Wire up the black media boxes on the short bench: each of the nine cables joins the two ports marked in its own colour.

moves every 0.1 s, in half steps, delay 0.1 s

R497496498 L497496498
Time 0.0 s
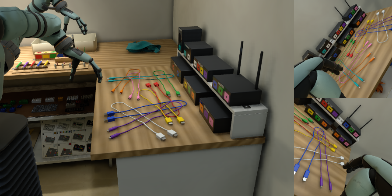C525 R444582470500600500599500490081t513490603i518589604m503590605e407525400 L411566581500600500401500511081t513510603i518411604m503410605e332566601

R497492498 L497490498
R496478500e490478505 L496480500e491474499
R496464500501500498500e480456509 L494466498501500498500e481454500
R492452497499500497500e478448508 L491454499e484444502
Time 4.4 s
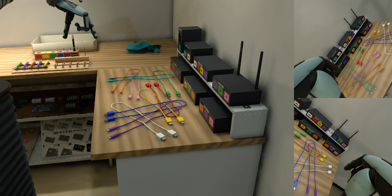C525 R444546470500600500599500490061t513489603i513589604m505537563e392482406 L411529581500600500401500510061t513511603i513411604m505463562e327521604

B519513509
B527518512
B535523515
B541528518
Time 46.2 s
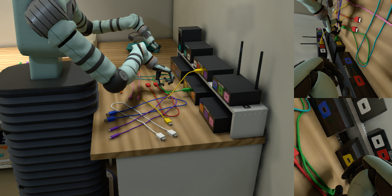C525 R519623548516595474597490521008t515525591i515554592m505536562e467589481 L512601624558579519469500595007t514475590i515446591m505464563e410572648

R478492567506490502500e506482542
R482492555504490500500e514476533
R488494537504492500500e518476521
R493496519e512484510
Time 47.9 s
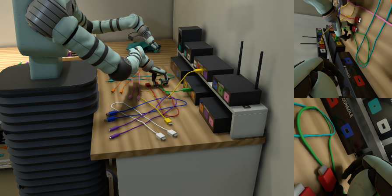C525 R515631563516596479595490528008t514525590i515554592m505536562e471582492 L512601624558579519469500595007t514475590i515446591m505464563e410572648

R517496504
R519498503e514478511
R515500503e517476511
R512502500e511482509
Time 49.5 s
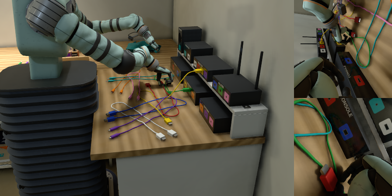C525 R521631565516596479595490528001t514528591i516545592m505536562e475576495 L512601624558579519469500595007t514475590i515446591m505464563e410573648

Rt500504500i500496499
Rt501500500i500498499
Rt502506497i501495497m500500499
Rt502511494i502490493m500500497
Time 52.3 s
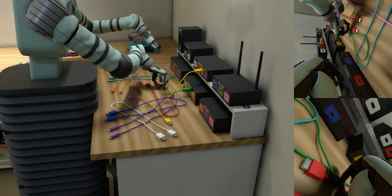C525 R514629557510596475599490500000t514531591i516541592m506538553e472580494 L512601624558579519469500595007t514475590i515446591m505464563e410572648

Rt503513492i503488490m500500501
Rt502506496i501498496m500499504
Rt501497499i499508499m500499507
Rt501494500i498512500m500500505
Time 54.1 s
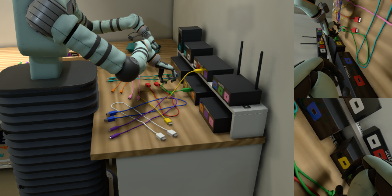C525 R523620546514596477598489514008t515525590i515554592m506537562e479578479 L512601624558579519469500595007t514475590i515446591m505464563e410573648

hold
R498496499
hold
hold
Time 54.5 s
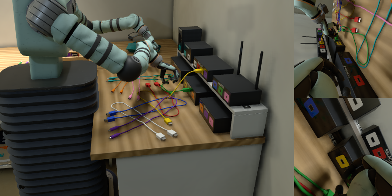C525 R524620545514596477598489515008t515525590i515554592m506537562e480577477 L512601624558579519469500595007t514475590i515446591m505464563e410573648

R486474496
R470448495
R451430495
R436422492
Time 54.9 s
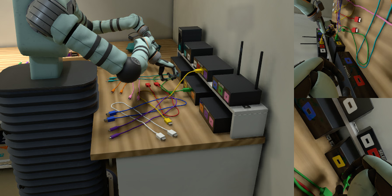C525 R521615544514596477598489515008t515525590i515554592m506537562e480578476 L512601624558579519469500595007t514475590i515446591m505464563e410572648

R430420491e463536517
R430422491e450542534
R439430492
R450444492
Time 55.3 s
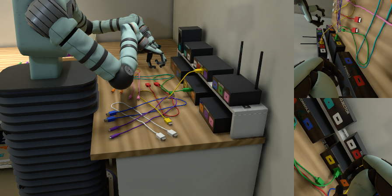C525 R507598543514597478598489516008t515525590i515554592m506537562e471586479 L512601624558579519469500595007t514475590i515446591m505464563e410572648

R471466493
hold
hold
hold
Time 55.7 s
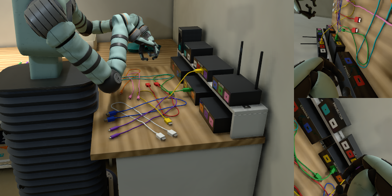C525 R501591541514596477598489515008t515525590i515554592m506537562e461592486 L512601624558579519469500595007t514475590i515446591m505464563e410572648

hold
R500504500499498502500e500500500
R507520504498496503500e509498489
R519540507498494503500e525490476
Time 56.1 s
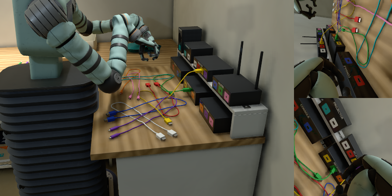C525 R501591542514596477598490516008t515525590i515554592m506537562e461592487 L512601624558579519469500595007t514475590i515446591m505464563e410572648

R534556506498490503500e535484463
R547564501497486501500e537480457
R556560498497484498500e537478457
R556548493498484496500e535478461
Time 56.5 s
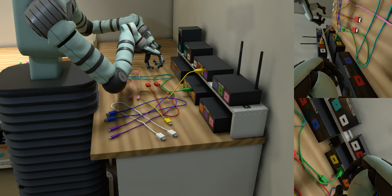C525 R508603543513596475597492523008t515525590i515554592m506537562e467589480 L512601624558579519469500595007t514475590i515446591m505464563e410572648

R546534491500488496500e525484469
R527516491500492496500e513490480
hold
R499498497
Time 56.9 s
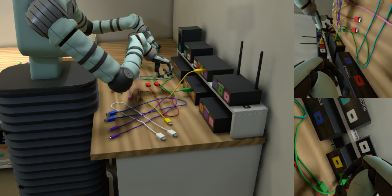C525 R518611542519595475594490532008t515525590i515554592m506537562e473586474 L512601624558579519469500595007t514475590i515446591m505464563e410572648

hold
hold
R517520499
R534544503
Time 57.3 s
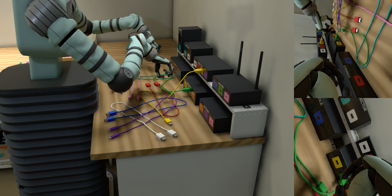C525 R519612542519595475594490532008t515525590i515554592m506537562e473585474 L512601624558579519469500595007t514475590i515446591m505464563e410572648

R525548502
R510542499
R501522498
hold
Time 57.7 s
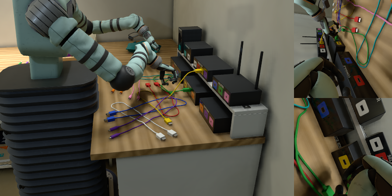C525 R524622543519595475594490532008t515525590i515554592m506537562e474584474 L512601624558579519469500595007t514475590i515446591m505464563e410572648

hold
R499498497
R499498497
R498500499
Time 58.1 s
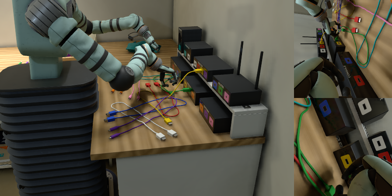C525 R524623543519595475594490532008t515525590i515554592m506537562e474584474 L512601624558579519469500595007t514475590i515446591m505464563e410572648

R497514498503500499500
R498528496504498500500e503498495
R499532497
R498528499
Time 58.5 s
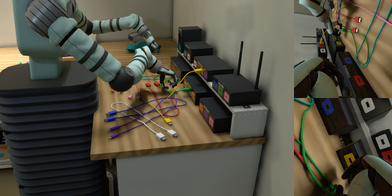C525 R524627543519595476594489532008t515525590i515554592m506537562e474584473 L512601624558579519469500595007t514475590i515446591m505464563e410572648

R497520498
R498512499
R499508497t501499501
Rt501499501
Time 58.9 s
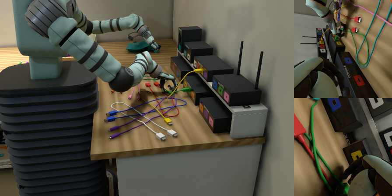C525 R524631543519595477594489533007t514526590i515554592m506537562e473585473 L512601624558579519469500595007t514475590i515446591m505464563e410572648

hold
hold
Rt501503501i500495500
Rt501504501
Ri501495500
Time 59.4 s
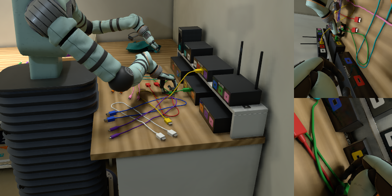C525 R524632543518595477594490533007t513526590i515553592m506537562e474585474 L512601624558579519469500595007t514475590i515446591m505464563e410573648

Rt501498501i501495500
Rt501498500i501495500
Ri500495499
Ri500495499
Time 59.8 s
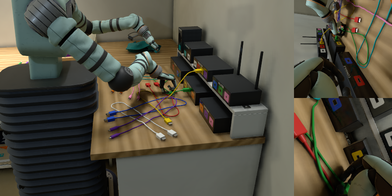C525 R524632543518595477594490533003t513526590i516547592m506537562e474585474 L512601624558579519469500595007t514475590i515446591m505464563e410573648

R498502496i500495499
hold
Rt501502500i500498499
Rt502507498i501494496m500500498
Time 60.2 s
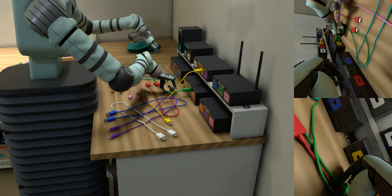C525 R524632543518595477594490533001t513526590i516542591m506537562e473585473 L512601624558579519469500595007t514475590i515446591m505464563e410572648

Rt502512495i502489492m500500497
R499500497t503514494i503487491
R501496498t503514494m500500497
R501488498i502488491
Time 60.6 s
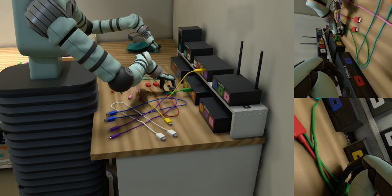C525 R524632543519595477594490533000t513528589i517540590m506537560e473585473 L512601624558579519469500595007t514475590i515446591m505464563e410572648

R499480497t503514494m500500497
R498472496
R497466498t502511496i502491493m500500497
R498470499t502507498i501494496
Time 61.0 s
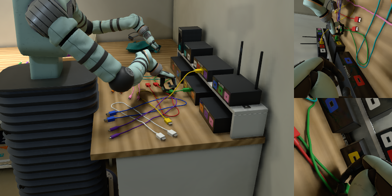C525 R524628543519596477594490533000t514528589i517540591m506537557e474585473 L512601624558579519469500595007t514475590i515446591m505464563e410572648

R498484499m500500498
Rm500500498
Ri501493495m500501498
hold
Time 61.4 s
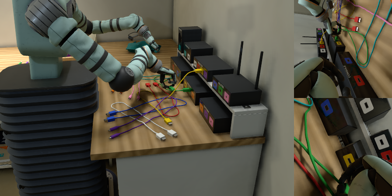C525 R524625543519595477594490533000t513528590i517541591m506537554e474584473 L512601624558579519469500595007t514475590i515446591m505464563e410572648

R497478498e508492498 L497496498501506498500
R497446498 L497496498501518498500
R496418495 L498496499500522500500
R497398491500498500500 L499496497500520500500
